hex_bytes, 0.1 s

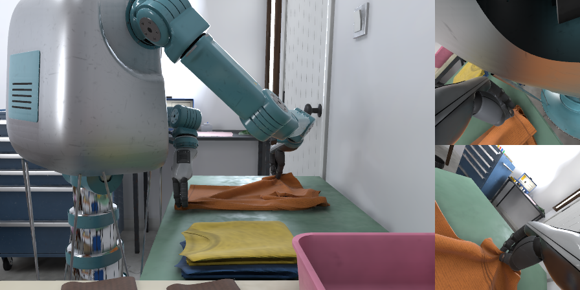R 202 278 1193, -1 100 8, -26 -8 96, 0, tips 16 43 123, 22 55 125, 3 53 124. L -93 289 929, 0 98 21, -8 -20 98, 0, tips 13 -44 122, 21 -55 124, 5 -54 125. Base. Camera 1097, 0 15 99, 100 -1 0

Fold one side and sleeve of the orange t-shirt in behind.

80080482080E804800FFF800800800800800800800800800800800800800800800FFF800800800800800800800800800800800800
